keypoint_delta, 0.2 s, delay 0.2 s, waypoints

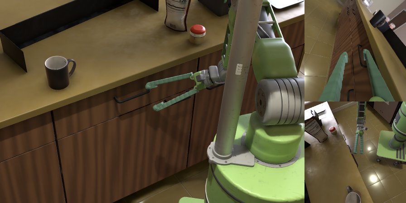R 40 1295 1455, -89 45 1, -36 -72 60, 70. Camera 1416, 2 67 74, 100 -2 0

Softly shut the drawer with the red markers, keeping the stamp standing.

done
